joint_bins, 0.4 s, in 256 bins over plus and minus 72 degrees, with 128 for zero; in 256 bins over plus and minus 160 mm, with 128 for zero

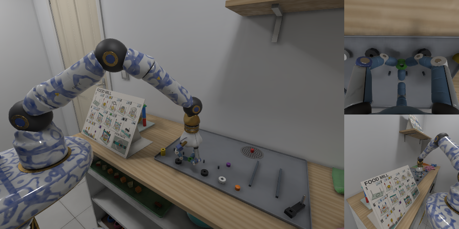R joints 51 51 10 81 -10 49 -98, 446 -392 39, 0 -1 -100, 50 87 -1, 20, tips 0 -18 132, 16 9 132, -15 9 132. Torso joints 579. Base. Camera -93 -669 504, 76 53 -38, 57 -82 0

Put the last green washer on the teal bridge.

108 123 127 124 131 137 153 9 128 128 128 128 128 128 128 128 128 128 128 128 128
